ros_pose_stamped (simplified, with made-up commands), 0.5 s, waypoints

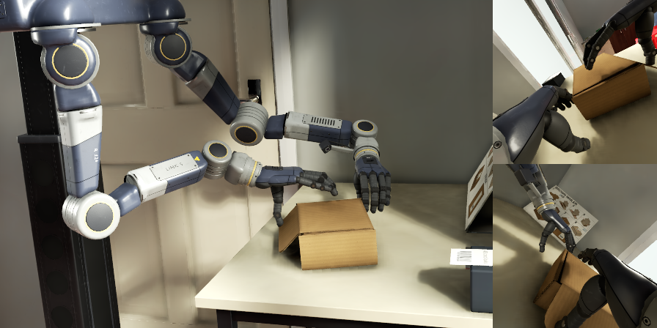R 442 104 75, 45 15 -88, 84 27 48, 96, tips 15 -23 117, 21 117 118, 4 117 119, -13 118 115, -28 113 96. L 555 203 44, 2 -43 -90, -35 84 -41, 73, tips 15 -3 125, 21 -91 126, 4 -91 125, -13 -91 121, -27 -91 108. Base. Camera 817 -1288 498, -34 92 -21, 94 33 -7
right_pose: {position: {x: 0.4421, y: 0.1036, z: 0.0749}, orientation: {x: 0.569, y: 0.785, z: 0.199, w: 0.145}}
right_gripper: {position: 0.0960}
right_thumb: {thumb_x: 0.0147, thumb_y: -0.0230, thumb_z: 0.1169}
right_index: {index_x: 0.0211, index_y: 0.1168, index_z: 0.1175}
right_middle: {middle_x: 0.0043, middle_y: 0.1173, middle_z: 0.1187}
right_ring: {ring_x: -0.0126, ring_y: 0.1178, ring_z: 0.1147}
right_little: {little_x: -0.0280, little_y: 0.1134, little_z: 0.0957}
left_pose: {position: {x: 0.5546, y: 0.2029, z: 0.0441}, orientation: {x: 0.175, y: -0.960, z: 0.218, w: 0.027}}
left_gripper: {position: 0.0729}
left_thumb: {thumb_x: 0.0151, thumb_y: -0.0029, thumb_z: 0.1247}
left_index: {index_x: 0.0213, index_y: -0.0910, index_z: 0.1257}
left_middle: {middle_x: 0.0041, middle_y: -0.0906, middle_z: 0.1253}
left_ring: {ring_x: -0.0125, ring_y: -0.0911, ring_z: 0.1215}
left_little: {little_x: -0.0271, little_y: -0.0913, little_z: 0.1084}
base: {forward: 0.0000, left: 0.0000, turn_left: 0.000}

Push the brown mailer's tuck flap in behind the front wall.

right_pose: {position: {x: 0.4365, y: 0.1011, z: 0.0538}, orientation: {x: 0.564, y: 0.780, z: 0.218, w: 0.158}}
right_thumb: {thumb_x: 0.0145, thumb_y: -0.0235, thumb_z: 0.1169}
right_index: {index_x: 0.0210, index_y: 0.1164, index_z: 0.1176}
right_middle: {middle_x: 0.0043, middle_y: 0.1170, middle_z: 0.1188}
right_ring: {ring_x: -0.0125, ring_y: 0.1179, ring_z: 0.1146}
right_little: {little_x: -0.0285, little_y: 0.1149, little_z: 0.0948}
left_pose: {position: {x: 0.5549, y: 0.2029, z: 0.0436}, orientation: {x: 0.175, y: -0.960, z: 0.218, w: 0.027}}
left_gripper: {position: 0.0727}
left_index: {index_x: 0.0210, index_y: -0.0913, index_z: 0.1253}
left_middle: {middle_x: 0.0045, middle_y: -0.0905, middle_z: 0.1251}
left_ring: {ring_x: -0.0123, ring_y: -0.0908, ring_z: 0.1215}
left_little: {little_x: -0.0277, little_y: -0.0925, little_z: 0.1085}
